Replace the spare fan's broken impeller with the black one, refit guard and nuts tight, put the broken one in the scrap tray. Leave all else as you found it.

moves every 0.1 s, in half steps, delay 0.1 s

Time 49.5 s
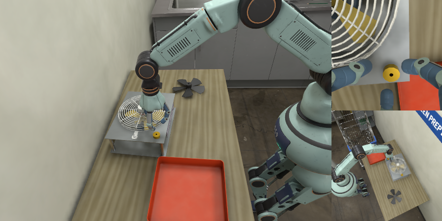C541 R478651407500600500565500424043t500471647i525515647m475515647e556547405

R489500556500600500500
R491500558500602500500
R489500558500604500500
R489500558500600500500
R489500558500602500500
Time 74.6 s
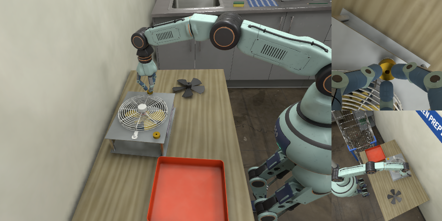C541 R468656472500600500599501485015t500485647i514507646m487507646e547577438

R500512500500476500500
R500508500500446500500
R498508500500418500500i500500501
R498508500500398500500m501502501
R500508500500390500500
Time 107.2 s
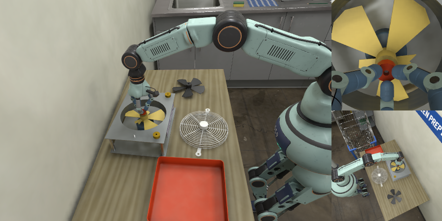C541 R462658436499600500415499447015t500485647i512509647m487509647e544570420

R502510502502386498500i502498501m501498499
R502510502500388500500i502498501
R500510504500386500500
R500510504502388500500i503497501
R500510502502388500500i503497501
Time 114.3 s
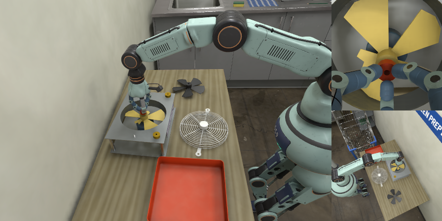C541 R462658436499600501443500418015t500485647i514508647m487508647e544570420

R500510498500386498500
R500510500500388498500
R500510500500386498500
R500510500500386500500
R500510500500390500500
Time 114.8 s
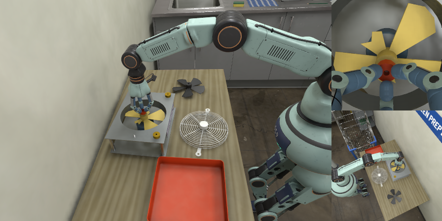C541 R462658436500600500542500409014t500485647i513508647m487507647e544570420

R500510500502404500500m498504501
R500510500502426498500i497499498
R500510500500458498500
R500508500500484500500
hold
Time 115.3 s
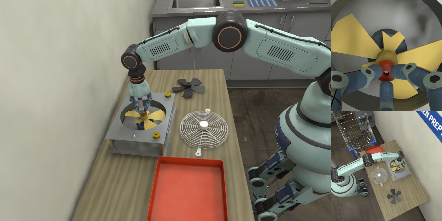C541 R462658436500600500592500462015t500485647i513508646m486508646e544570420

Rm499504502
hold
R500500500
R500494500500502498500
R500492500500526500500i498499500m499502502
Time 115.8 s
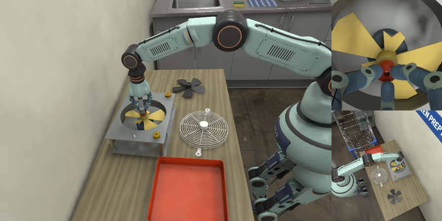C541 R462658436500600500593500463015t500485647i512507645m486510647e544570420

R500494500500556500500i501500501m501498500
R500496500500584500500i502501501m501497498
R500498500500600500500i502501501m501497498
R500498500500608500500
R500500500500610500500
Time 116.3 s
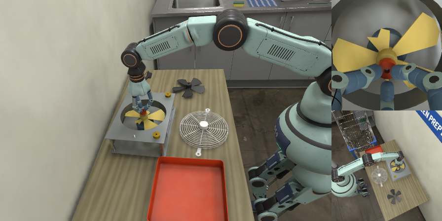C541 R462656436500600500548500412014t500485647i512507646m487508647e544569420

R500500500500610500500
R500500500500610500500
R500502498500610500500
R500502498498610500500
R500500500498610500500
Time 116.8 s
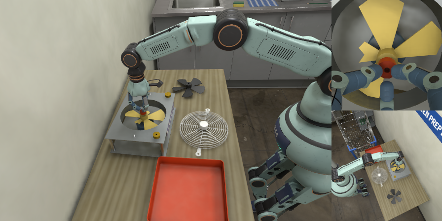C541 R462657436499600501449500414014t500485647i513508647m486508647e544569419

R502500502500612498500
R502500500500612498500
R500500500500610500500
R500500500500610502500
R500500500500610500500
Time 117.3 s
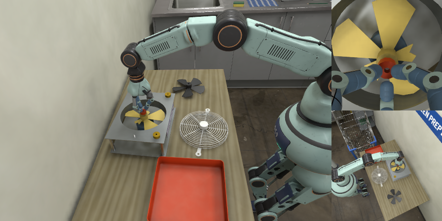C541 R462657436500600500400500501014t500485647i513508647m486508647e544569420

R500500500500610500500
R500502500500608500500
R500500500500612500500
R500500500500610500500
R500500500500610502500
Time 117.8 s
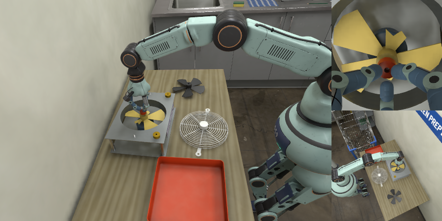C541 R462657436500600500450500587014t500485647i513508647m486508647e544569420

R500500500500610502500
R500500500500610500500
R500502500500612500500
R500500500500612500500
R500500500500612500500
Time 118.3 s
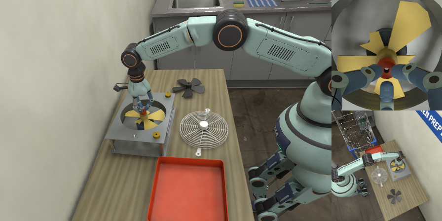C541 R462657436500600500559500581014t500485647i513508647m486508647e544569420

R500502500500610500500
R500504500500606500500
R500502500500592500500
R500504500500572500500
R500510500500540500500
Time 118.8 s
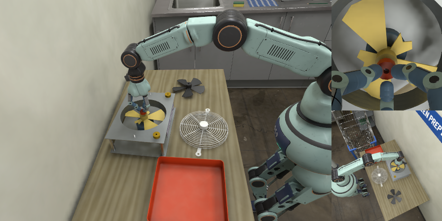C541 R462657436500600500599500511014t500485647i513508647m486508647e544569420

R500514500500508500500
R498510500500474500500
R500508500500444500500
R500508500500416500500i502500501m500500501
R500508500500396500500
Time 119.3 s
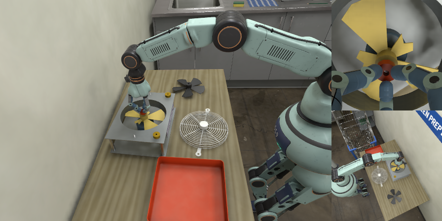C541 R462658436500600500596500527013t500485647i512508646m487507646e544570420

R500508500500388500500m500501501
R498508500500386500500
R498508500500386500500i502500501m500502501
R500508500500388500500i503500501
R500508500500388500500
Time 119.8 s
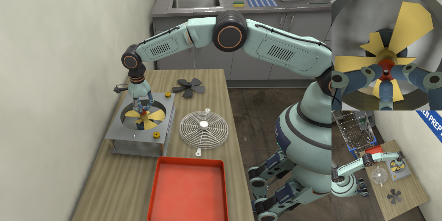C541 R462658436500600500527500596013t500485647i512508646m487506646e544570420

R500508500500386498500m499503502
R500508498500386498500i503500502
R498508498500386500500
R500508498498386500500m498503502
R500508498500386498500
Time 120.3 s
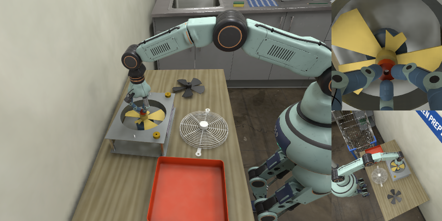C541 R462658436499600500423499564013t500485647i513508647m488507647e544569420

R500508500500386498500
R500508500500386498500m497503501
R500508500500388498500
R500508498500386498500i504500501
R502508498500386500500m497503501
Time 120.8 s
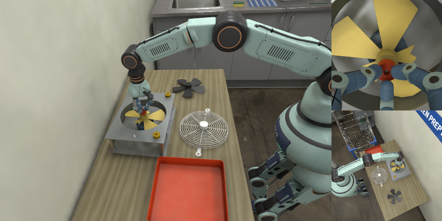C541 R462658436500600500406500466014t500485647i512508646m487508646e544570420

R502508500500388500500
R502508500500386498500
R500508500500388498500
R500508500500388498500i505500502m497502502
R502508500502388500500
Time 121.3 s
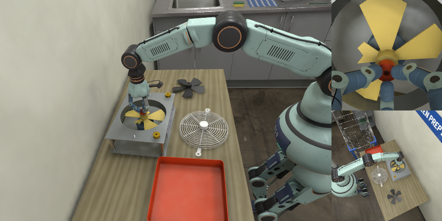C541 R462658436500600500471500404014t500485647i512508646m487508646e544570420

R502508500502386500500
R502508500500386498500
R500508500500386498500i505500503
R500508500500390500500
R500508500500404500500
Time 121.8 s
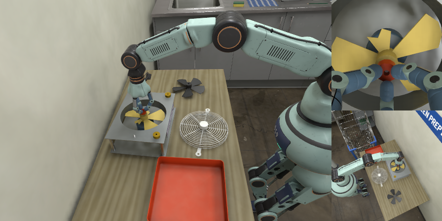C541 R462658436500600500567500426014t500485647i513507646m487508646e544570420

R500508502500424500500i505500502m498502502
R500508500500456500500m501499499
R500508500i503500501m502498499
hold
hold
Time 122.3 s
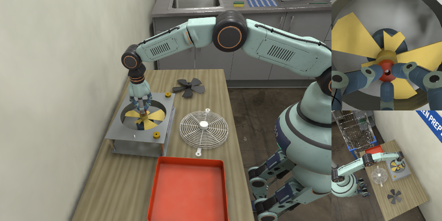C541 R462658436500600500593500463016t500485646i514507647m485509647e544570420

R500500500t500486500i514507500m491505499
R500494500t500482500i517509500m487506498
R500492500t500486500i512507499m489506499
R500494500t500497500i502502499m496502500
R500498500t500502500i497500500
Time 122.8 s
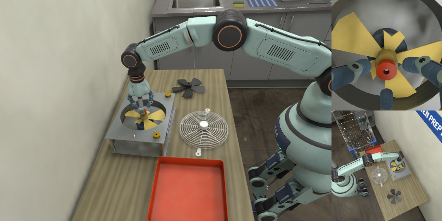C541 R462657436500600500593500463045t500469647i528515647m474514646e544569420

hold
hold
R500502500
R500510500
R500518500
R500524500
